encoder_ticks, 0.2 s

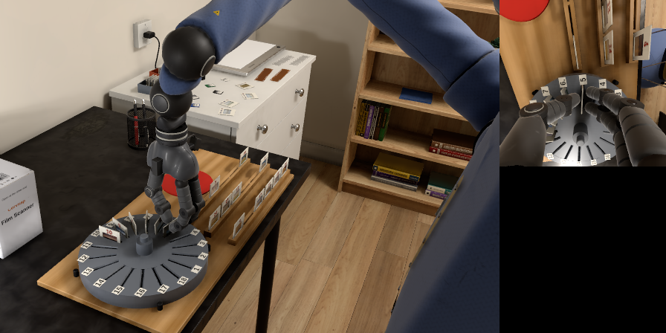R joints 120 10 -113 111 -63 22 10, 637 99 75, -2 1 -100, -100 1 2, 9, tips 0 -16 177, 15 15 178, -15 15 178. Torso joints 460. Camera 64 755 700, 45 -74 -50, -83 -55 7
3414,2165,759,3307,1334,2304,2165,9,0,-16,177,15,15,178,-15,15,178,460

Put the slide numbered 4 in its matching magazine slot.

3427,2171,767,3316,1325,2316,2163,11,0,-17,176,15,16,178,-15,16,178,460
